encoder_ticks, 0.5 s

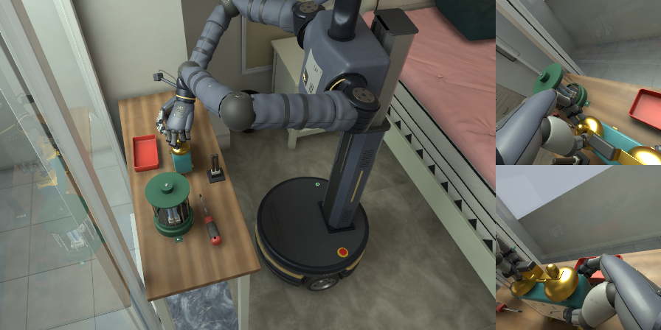R joints 82 47 -115 96 61 9 90, 567 -68 88, -9 88 -46, 99 10 0, 52, tips 15 13 124, 24 80 126, 6 80 125, -10 43 56, -22 42 51. L joints 103 7 -110 86 79 -100 137, 558 49 154, 1 -1 -100, -48 -88 0, 21, tips 15 -29 125, 24 -65 126, 7 -64 126, -10 -39 62, -21 -39 58. Torso joints 666. Base. Camera 517 990 1124, -13 -63 -77, -98 18 1
2978,2588,739,3139,2740,2148,3077,52,15,13,124,24,80,126,6,80,125,-10,43,56,-22,42,51,3218,2131,799,3025,2947,908,3609,21,15,-29,125,24,-65,126,7,-64,126,-10,-39,62,-21,-39,58,666,0,0,2048

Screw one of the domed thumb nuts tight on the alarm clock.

2982,2586,732,3137,2738,2153,3081,38,15,43,118,23,66,124,6,64,121,-10,43,56,-22,42,51,3215,2123,801,3008,2958,896,3620,11,15,-35,125,24,-59,126,7,-58,126,-10,-40,66,-21,-39,60,666,0,0,2048
